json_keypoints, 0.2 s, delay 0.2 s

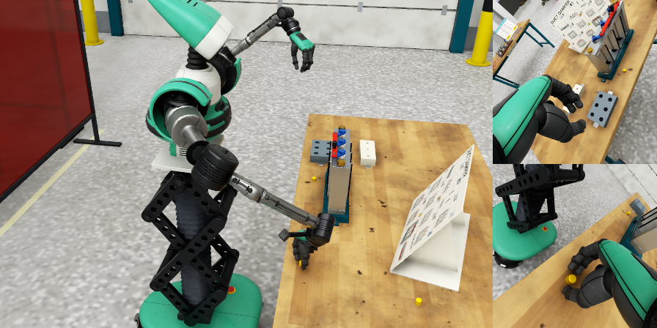R 410 -348 18, -2 0 -100, -36 93 1, 27, tips 15 26 124, 24 68 125, 6 68 125, -10 40 66, -21 39 60. L 316 428 357, 0 -1 -100, -82 58 0, 18, tips 15 -30 124, 24 -63 125, 6 -63 125, -10 -40 66, -21 -39 59. Base. Camera 467 -1554 1012, -16 86 -49, 98 18 0
{"right": {"points": [412.6, -348.2, 138.2, 418.6, -370.2, 18.1, 401.7, -326.5, 18.3], "thumb": [15.0, 25.9, 124.5], "index": [23.8, 67.9, 125.3], "middle": [6.1, 67.8, 125.2], "ring": [-9.9, 39.9, 66.0], "little": [-21.5, 38.8, 59.6]}, "left": {"points": [316.3, 429.0, 477.1, 300.2, 439.4, 357.1, 331.3, 417.4, 357.1], "thumb": [15.0, -29.9, 124.3], "index": [24.2, -62.8, 125.3], "middle": [6.5, -63.1, 125.4], "ring": [-10.0, -40.4, 65.6], "little": [-21.1, -38.9, 59.1]}, "base": [0.0, 0.0, 0.000]}

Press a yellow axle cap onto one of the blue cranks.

{"right": {"points": [414.3, -347.6, 134.4, 420.4, -369.6, 14.3, 403.5, -326.1, 14.6], "thumb": [15.3, 26.2, 124.7], "index": [23.8, 67.5, 125.2], "middle": [6.1, 67.8, 125.7], "ring": [-10.0, 40.0, 65.4], "little": [-21.2, 38.9, 59.7]}, "left": {"points": [316.3, 429.0, 477.1, 300.3, 439.3, 357.1, 331.2, 417.5, 357.1], "thumb": [14.6, -30.2, 124.4], "index": [24.2, -62.5, 125.3], "ring": [-10.1, -40.2, 66.1], "little": [-20.8, -38.9, 59.2]}, "base": [-0.1, -0.1, 0.000]}
